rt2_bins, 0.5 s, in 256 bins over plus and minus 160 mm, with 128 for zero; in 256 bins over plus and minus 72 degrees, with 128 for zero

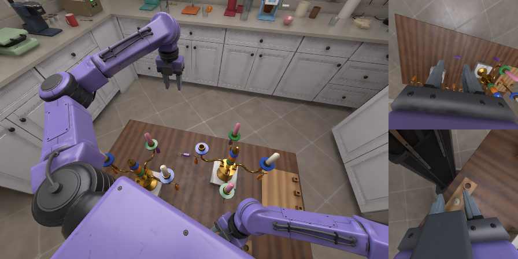R 135 -35 144, -49 28 -82, 49 87 1, 44. L 526 359 407, 0 0 -100, 32 -95 0, 42. Base. Head 29 54. Camera 114 35 808, 51 28 -81, 48 -88 0

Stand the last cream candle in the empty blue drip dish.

0 131 129 87 127 127 128 136 128 128 128 128 128 128 142 128 128 128 128 128
